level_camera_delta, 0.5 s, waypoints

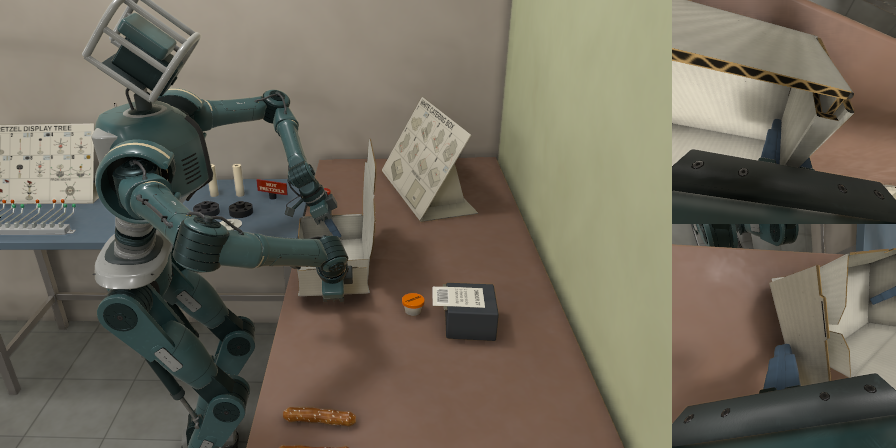R -39 818 1207, 0 83 55, -1 -55 83, 0. L -34 847 1556, 43 90 0, -1 0 100, 9. Base. Camera 872, -2 47 88, 100 4 0

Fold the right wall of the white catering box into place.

R501487510503500500540 L501512499500500500497 B500500500
